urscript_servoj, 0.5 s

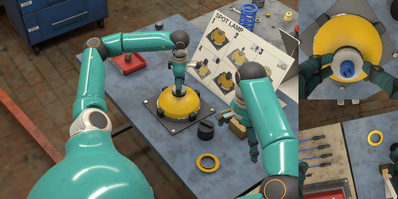R joints 152 49 -87 89 128 -97 -17, 439 -21 320, 0 0 -100, 0 100 0, 126, tips 0 -75 146, 12 74 147, -12 74 147. L joints 86 94 -52 97 -81 92 -96, 496 423 115, 1 -1 -100, -53 -85 0, 43, tips 0 30 145, 12 -30 146, -12 -30 146. Torso joints 387. Base. Camera -66 -562 1193, 28 65 -71, 90 -43 -3
servoj([2.6521, 0.8554, -1.5215, 1.5465, 2.2272, -1.6884, -0.3008]) # right
rq_move(0) # right
set_thumb([0.000, -0.075, 0.146]) # right
set_index([0.012, 0.074, 0.147]) # right
set_middle([-0.012, 0.074, 0.147]) # right
servoj([1.4941, 1.6493, -0.9124, 1.6924, -1.4125, 1.6053, -1.6711]) # left
rq_move(168) # left
set_thumb([0.000, 0.030, 0.145]) # left
set_index([0.012, -0.030, 0.146]) # left
set_middle([-0.012, -0.030, 0.146]) # left
set_torso([0.387])
set_base([0.000, 0.000, 0.0000])

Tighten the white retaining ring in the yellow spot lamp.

servoj([2.6498, 0.8557, -1.5223, 1.5492, 2.2267, -1.6860, -0.3000]) # right
servoj([1.4679, 1.6482, -0.8860, 1.6933, -1.4167, 1.6098, -2.7566]) # left
rq_move(198) # left
set_thumb([0.000, 0.007, 0.137]) # left
set_index([0.012, -0.011, 0.141]) # left
set_middle([-0.012, -0.012, 0.141]) # left
set_torso([0.388])
set_base([0.000, 0.000, -0.0001])
